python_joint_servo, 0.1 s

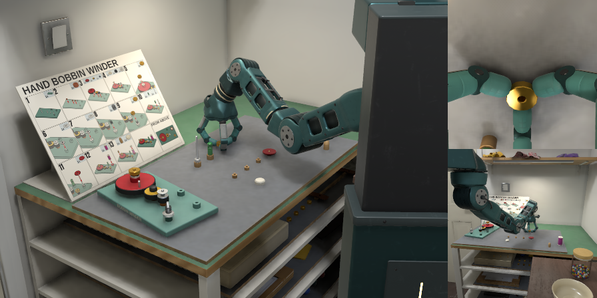R joints -35 50 68 22 -84 148, 539 372 7, 0 0 -100, -32 -95 0, 23, tips 0 -20 135, 17 10 135, -17 10 135. Torso joints 554. Base. Camera -954 266 664, 91 6 -40, 6 -100 -2
arm.servo_j([-0.610, 0.873, 1.188, 0.390, -1.471, 2.590])
arm.gripper.move(0.023)
arm.move_thumb(0.000, -0.020, 0.135)
arm.move_index(0.017, 0.010, 0.135)
arm.move_middle(-0.017, 0.010, 0.135)
torso.move(0.554)
base.move(0.000, 0.000, 0.000)

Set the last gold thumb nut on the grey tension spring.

arm.servo_j([-0.610, 0.867, 1.184, 0.390, -1.461, 2.587])
arm.gripper.move(0.009)
arm.move_thumb(0.000, -0.018, 0.134)
arm.move_index(0.011, 0.006, 0.132)
arm.move_middle(-0.012, 0.007, 0.132)
torso.move(0.567)
base.move(0.000, 0.000, 0.001)
